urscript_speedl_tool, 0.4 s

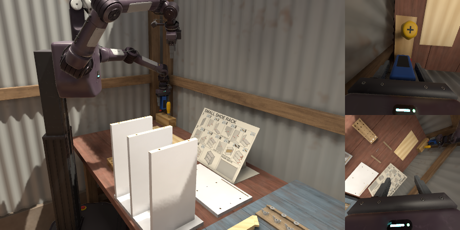R 3 101 1348, 5 91 40, 9 -40 91, 66. L -72 550 1972, 0 100 0, -82 0 -57, 70. Base. Camera 711, 0 31 95, 100 -1 0

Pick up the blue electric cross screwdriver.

speedl(in_tool([0.000, 0.000, 0.000, 0.00, 0.00, 0.00]), a=5) # right
rq_move(104) # right
speedl(in_tool([0.000, 0.001, 0.003, 0.01, 0.02, 0.00]), a=5) # left
rq_move(186) # left
set_base([0.000, 0.000, 0.000])
